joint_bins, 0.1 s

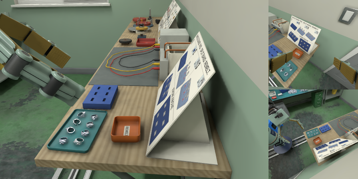R joints 29 16 139 -121 28 -32, 541 -440 1136, 31 -64 -70, -89 -46 2, 176. Torso joints 144. Base. Camera 172 -602 1295, 89 11 -44, 11 -99 -2

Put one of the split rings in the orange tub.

122 133 129 118 133 140 255 128 128 128 128
